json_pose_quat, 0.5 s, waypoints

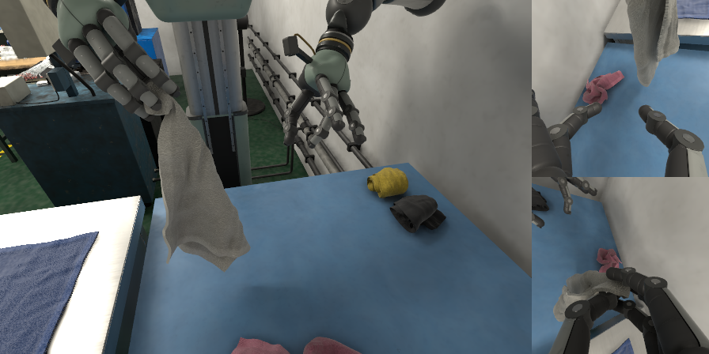R 564 -70 1250, 60 52 -61, 78 -24 57, 0, tips 0 -2 143, 23 -8 141, 0 14 149, -23 -10 141. L 519 137 1144, 53 -47 -71, -85 -34 -41, 48, tips 0 34 145, 23 -103 129, 0 -32 146, -23 -102 129. Base. Camera 904 4 1378, -77 14 -62, 19 98 -2
{"right": {"position": [0.564, -0.070, 1.250], "rotation": [0.021, 0.653, 0.614, 0.442], "gripper": 0.000, "thumb": [0.000, -0.002, 0.143], "index": [0.023, -0.008, 0.141], "middle": [0.000, 0.014, 0.149], "ring": [-0.023, -0.010, 0.141]}, "left": {"position": [0.519, 0.137, 1.144], "rotation": [0.023, 0.722, -0.575, 0.383], "gripper": 0.048, "thumb": [0.000, 0.034, 0.145], "index": [0.023, -0.103, 0.129], "middle": [0.000, -0.032, 0.146], "ring": [-0.023, -0.102, 0.129]}, "base": [0.000, 0.000, 0.000]}

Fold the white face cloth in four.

{"right": {"position": [0.566, -0.060, 1.267], "rotation": [-0.035, 0.660, 0.589, 0.465], "thumb": [0.000, 0.016, 0.131], "index": [0.023, -0.009, 0.141], "middle": [0.000, -0.008, 0.140], "ring": [-0.023, -0.011, 0.140]}, "left": {"position": [0.511, 0.141, 1.134], "rotation": [0.089, 0.743, -0.537, 0.390], "middle": [0.000, -0.033, 0.146]}, "base": [0.000, 0.000, -0.001]}
